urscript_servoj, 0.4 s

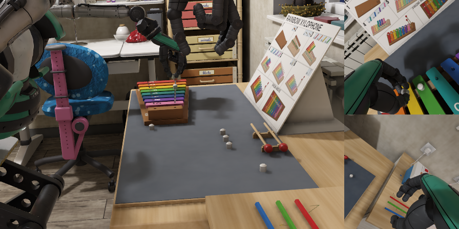R joints 126 71 -64 118 86 -97 46, 505 -261 299, 0 0 -100, 100 0 0, 36, tips 15 21 124, 24 73 125, 6 72 125, -10 40 66, -21 39 60. L joints 80 109 -62 109 100 -48 -2, 486 505 97, -1 -1 -100, -100 5 0, 6, tips 15 -37 124, 24 -57 125, 6 -57 125, -10 -42 56, -22 -41 51. Torso joints 87. Camera 434 -939 403, 3 96 -29, 100 -4 -5
servoj([2.1947, 1.2331, -1.1254, 2.0605, 1.4976, -1.6989, 0.7948]) # right
rq_move(159) # right
set_thumb([0.015, 0.021, 0.124]) # right
set_index([0.024, 0.073, 0.125]) # right
set_middle([0.006, 0.072, 0.125]) # right
set_ring([-0.010, 0.040, 0.066]) # right
set_little([-0.021, 0.039, 0.060]) # right
servoj([1.3922, 1.9097, -1.0900, 1.8979, 1.7507, -0.8411, -0.0347]) # left
rq_move(240) # left
set_thumb([0.015, -0.037, 0.124]) # left
set_index([0.024, -0.057, 0.125]) # left
set_middle([0.006, -0.057, 0.125]) # left
set_ring([-0.010, -0.042, 0.056]) # left
set_little([-0.022, -0.041, 0.051]) # left
set_torso([0.087])

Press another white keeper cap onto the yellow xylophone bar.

set_thumb([0.015, 0.022, 0.124]) # right
set_index([0.024, 0.072, 0.125]) # right
set_little([-0.021, 0.040, 0.060]) # right
servoj([1.3647, 1.9047, -1.1077, 1.8888, 1.6974, -0.7984, 0.0218]) # left
rq_move(255) # left
set_thumb([0.016, -0.047, 0.120]) # left
set_index([0.022, -0.052, 0.123]) # left
set_middle([0.006, -0.053, 0.123]) # left
set_ring([-0.011, -0.042, 0.057]) # left
set_little([-0.021, -0.041, 0.052]) # left
